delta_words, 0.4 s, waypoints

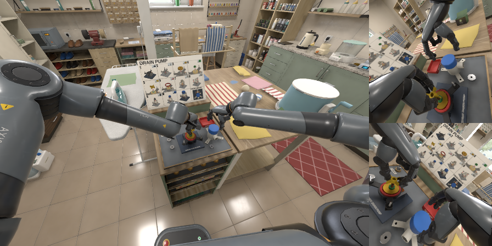R 172 486 479, -1 100 0, -54 0 84, 72, tips 17 3 124, 28 91 125, 6 91 125, -13 40 67. L 34 494 436, 0 100 0, -45 0 -90, 18, tips 17 -28 123, 25 -61 125, 6 -63 125, -13 -41 58. Base. Head -6 46. Camera 620, 0 71 70, 100 0 0

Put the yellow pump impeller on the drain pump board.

R right 0 cw 1 open 1t500500500i500501500r500500500 L left 53 up 4 near 30 tipaway 0 close 15t501489497i499506498m500506498r500499499 B500500501 E499500
